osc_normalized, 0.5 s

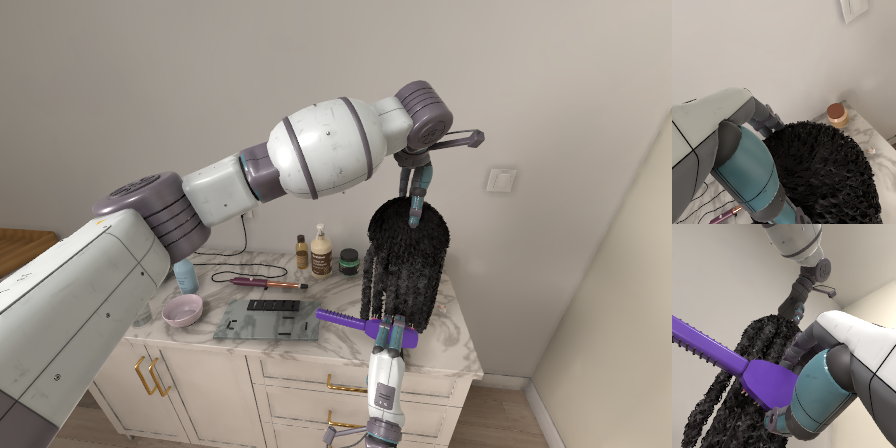R 613 -69 218, 97 -20 -12, 11 -5 99, 53, tips 22 19 153, 29 92 155, 6 92 155. L 787 -110 461, 1 -1 -100, -100 4 -1, 119, tips 21 12 151, 31 -129 154, 7 -131 155. Base. Head 6 29. Camera 151 8 750, 87 9 -48, 10 -100 0

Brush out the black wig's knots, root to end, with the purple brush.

[0.007, 0.033, 0.746, -0.030, -0.128, -0.055, 0.36, 0.000, 0.000, 0.000, 0.000, 0.000, 0.000, 0.000, 0.000, 0.000, 0.001, -0.003, 0.001, -0.001, 0.008, 0.054, -0.79, 0.006, 0.002, 0.001, -0.008, 0.002, 0.000, -0.005, 0.001, -0.006, 0.000, 0.000, 0.000, 0.000, 0.000]
